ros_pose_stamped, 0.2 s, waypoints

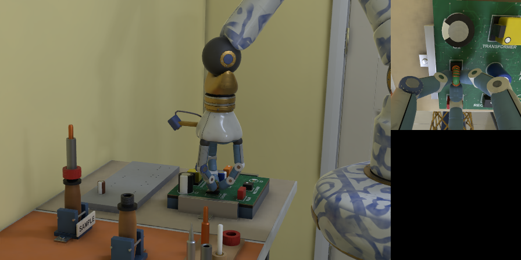R 388 -155 57, 0 -1 -100, -70 -71 0, 7, tips 0 -11 146, 10 6 147, -10 6 145. Base. Camera 419 1029 455, 1 -97 -24, -100 -2 2
pose: {position: {x: 0.3885, y: -0.1553, z: 0.0567}, orientation: {x: 0.926, y: -0.378, z: 0.004, w: 0.003}}
gripper: {position: 0.0070}
thumb: {thumb_x: 0.0000, thumb_y: -0.0114, thumb_z: 0.1463}
index: {index_x: 0.0102, index_y: 0.0060, index_z: 0.1467}
middle: {middle_x: -0.0096, middle_y: 0.0059, middle_z: 0.1455}
base: {forward: 0.0000, left: 0.0000, turn_left: 0.000}

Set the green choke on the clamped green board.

pose: {position: {x: 0.3886, y: -0.1553, z: 0.0523}, orientation: {x: 0.926, y: -0.378, z: 0.005, w: 0.003}}
gripper: {position: 0.0000}
thumb: {thumb_x: 0.0000, thumb_y: -0.0005, thumb_z: 0.1406}
index: {index_x: -0.0031, index_y: -0.0055, index_z: 0.1377}
middle: {middle_x: 0.0007, middle_y: 0.0000, middle_z: 0.1388}
base: {forward: 0.0001, left: 0.0000, turn_left: 0.000}
